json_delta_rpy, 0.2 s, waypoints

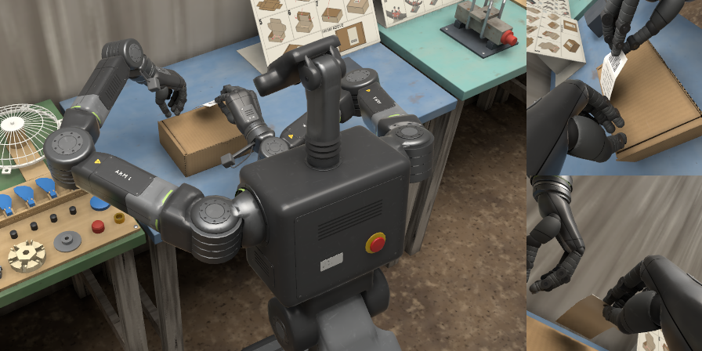R 511 -16 161, 91 2 -42, 42 1 91, 0, tips 15 40 124, 21 51 126, 4 52 125, -13 48 121, -28 49 109. L 566 93 132, 0 0 -100, -12 99 0, 6, tips 15 -36 124, 21 -57 125, 4 -58 126, -12 -58 122, -27 -60 109. Base. Camera -693 582 1211, 62 -37 -69, -49 -87 3

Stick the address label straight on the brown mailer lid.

{"right": {"position": {"x": 0.9, "y": 2.5, "z": -3.1}, "rotation": {"roll": 0.0, "pitch": 0.1, "yaw": -2.5}, "thumb": {"thumb_x": 0.9, "thumb_y": 7.8, "thumb_z": -2.5}, "index": {"index_x": -1.1, "index_y": -5.0, "index_z": -1.9}, "middle": {"middle_x": 0.1, "middle_y": -1.9, "middle_z": -0.9}, "ring": {"ring_x": 0.5, "ring_y": -0.9, "ring_z": 0.4}, "little": {"little_x": -0.1, "little_y": 0.0, "little_z": 0.0}}, "left": {"position": {"x": 0.1, "y": -0.3, "z": 0.0}, "rotation": {"roll": -0.1, "pitch": -0.1, "yaw": 0.1}, "grip": 0.07, "thumb": {"thumb_x": 0.3, "thumb_y": 0.3, "thumb_z": 0.8}, "index": {"index_x": 0.0, "index_y": -0.2, "index_z": 0.1}, "middle": {"middle_x": 0.0, "middle_y": -0.2, "middle_z": 0.1}, "ring": {"ring_x": 0.0, "ring_y": 0.1, "ring_z": 0.0}, "little": {"little_x": -0.1, "little_y": 0.1, "little_z": 0.0}}, "base": {"forward": 0.1, "left": -0.6, "turn_left": 0.0}}
